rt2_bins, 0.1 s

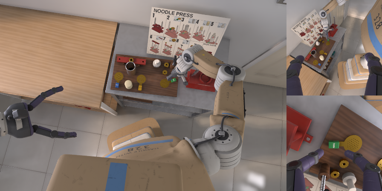R 364 -394 855, 0 5 -100, 7 100 5, 44, tips 0 -31 146, 0 30 146. L 289 98 1364, -3 -77 -64, -100 5 -1, 126, tips 0 75 146, 0 -74 147. Base. Camera 142 -100 1921, 18 -7 -98, -38 -92 0

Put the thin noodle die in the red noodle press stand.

0 128 128 128 128 128 128 167 128 128 128 128 128 128 128 128 128 128 128 128 0 128 128 128 128 128 128 128 128 128
